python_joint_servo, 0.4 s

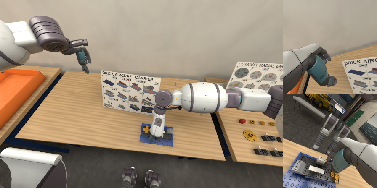R joints 83 40 -103 122 -78 73 87, 313 -56 97, -5 5 -100, -98 19 6, 2, tips 22 46 152, 30 67 154, 5 71 155. L joints 121 79 -108 129 55 -75 76, 588 386 350, 0 0 -100, -93 -36 0, 69, tips 21 -13 153, 30 -103 155, 6 -102 154. Torso joints 529. Base. Camera 149 9 734, 58 7 -81, 12 -99 0
right.servo_j([1.448, 0.703, -1.790, 2.135, -1.361, 1.278, 1.516])
right.gripper.move(0.002)
right.move_thumb(0.022, 0.046, 0.152)
right.move_index(0.030, 0.067, 0.154)
right.move_middle(0.005, 0.071, 0.155)
left.servo_j([2.111, 1.380, -1.887, 2.248, 0.951, -1.308, 1.331])
left.gripper.move(0.069)
left.move_thumb(0.021, -0.013, 0.153)
left.move_index(0.030, -0.103, 0.155)
left.move_middle(0.006, -0.102, 0.154)
torso.move(0.529)
base.move(0.000, 0.000, 0.000)

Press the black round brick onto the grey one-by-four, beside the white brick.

right.servo_j([1.446, 0.701, -1.792, 2.140, -1.367, 1.276, 1.522])
right.gripper.move(0.000)
right.move_thumb(0.022, 0.056, 0.149)
right.move_index(0.029, 0.064, 0.152)
right.move_middle(0.006, 0.061, 0.150)
left.gripper.move(0.068)
left.move_thumb(0.021, -0.014, 0.153)
